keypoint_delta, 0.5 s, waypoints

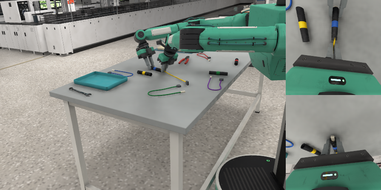R 27 450 1511, 30 89 -35, 77 0 64, 20. L 98 446 1422, -25 88 40, 84 -1 55, 4. Base. Camera 466, -2 39 92, 100 6 0

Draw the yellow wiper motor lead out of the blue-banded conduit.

R500500499515501514485501488 L500499499495500499503500504 B500500500
